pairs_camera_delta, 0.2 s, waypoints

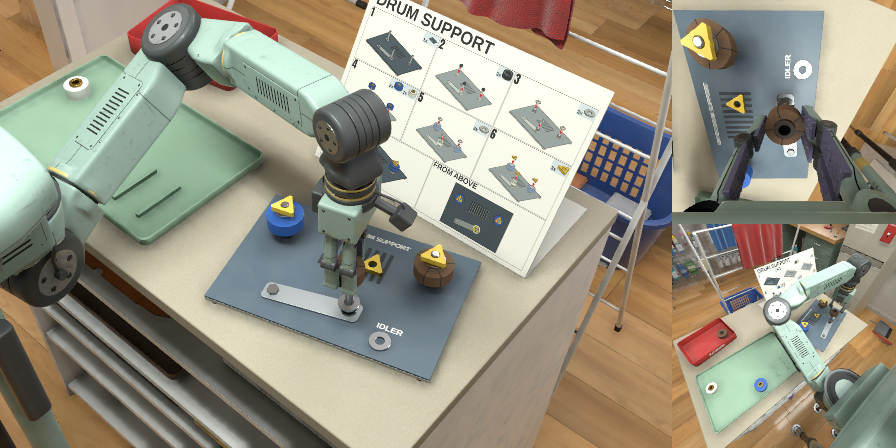R 17 57 1139, 0 69 73, -41 66 -63, 43. Base. Camera 980, 0 -68 -73

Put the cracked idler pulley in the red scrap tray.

position x=-12 y=-34 z=+6 rotation rx=+0.2 ry=-0.3 rz=-0.1 grip=-9 | base forward=+0 left=+0 turn_left=+0.0
